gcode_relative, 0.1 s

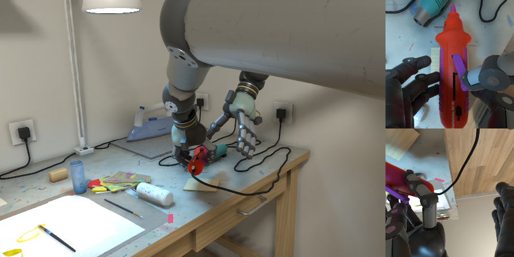R 651 -123 163, 1 63 -78, -100 6 4, 126, tips 0 -76 145, 23 74 147, 0 74 147, -23 74 147. L 741 -110 108, 26 -46 -85, -88 -48 0, 35, tips 0 33 146, 23 -35 147, 0 -20 144, -23 -18 143. Camera 165 460 420, 69 -67 -27, -70 -71 -4

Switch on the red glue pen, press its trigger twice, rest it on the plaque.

T1 G91 G1 X0.3 Y1.3 Z-1.1
T2 G91 G1 X0.0 Y0.0 Z0.0 A0.0 B0.0 C0.0 S20.3
